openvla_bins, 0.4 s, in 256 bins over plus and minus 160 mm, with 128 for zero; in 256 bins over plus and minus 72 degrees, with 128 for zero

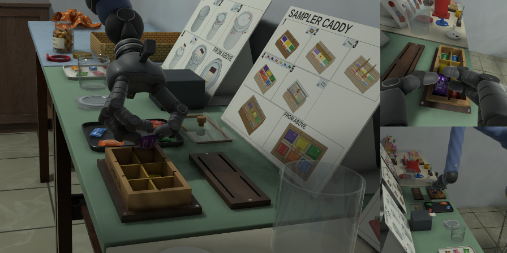R -68 17 927, 23 81 -54, -90 -2 -43, 14, tips 0 -22 159, 15 8 158, -15 20 161. Camera 390, 6 -94 -32

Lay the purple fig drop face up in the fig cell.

126 140 134 128 128 129 0 128 128 128 128 128 128 128 128 128
